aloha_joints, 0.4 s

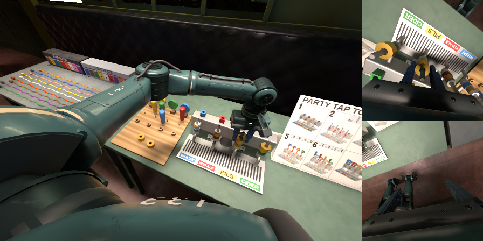R joints 9 111 13 121 -61 97 -147, 309 -368 384, 0 0 -100, 0 -100 0, 110. L joints 82 14 -92 76 83 -84 -95, 507 29 147, 0 0 -100, -38 93 0, 34. Torso joints 434. Base. Head 32 45. Camera 99 42 585, 60 37 -71, 52 -85 0
[1.427, 0.249, -1.598, 1.334, 1.454, -1.474, -1.663, 0.31, 0.152, 1.940, 0.222, 2.109, -1.060, 1.689, -2.560, 1.00, 0.434, 0.000, 0.000, 0.000, 0.551, 0.786]

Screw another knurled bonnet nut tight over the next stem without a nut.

[1.439, 0.247, -1.621, 1.332, 1.462, -1.460, -2.563, 0.21, 0.152, 1.934, 0.217, 2.114, -1.067, 1.686, -2.557, 1.00, 0.437, 0.000, 0.000, 0.000, 0.550, 0.786]
